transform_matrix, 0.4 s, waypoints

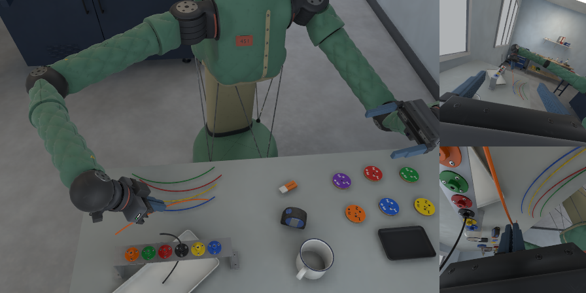R 760 -474 163, -11 60 -80, -95 -29 -9, 3. L 821 65 355, -3 -100 -7, -100 3 8, 110. Camera 1207 -436 942, -60 17 -78, 27 96 0
right matrix: 0.288 -0.951 -0.109 0.760 -0.747 -0.295 0.596 -0.474 -0.599 -0.090 -0.795 0.163; gripper: 0.003
left matrix: 0.075 -0.997 -0.031 0.821 -0.074 0.025 -0.997 0.065 0.994 0.077 -0.071 0.355; gripper: 0.110

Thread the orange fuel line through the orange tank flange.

right matrix: 0.540 -0.831 -0.136 0.794 -0.722 -0.540 0.433 -0.487 -0.433 -0.135 -0.891 0.238; gripper: 0.006
left matrix: 0.074 -0.997 -0.030 0.821 -0.073 0.025 -0.997 0.065 0.995 0.076 -0.071 0.355
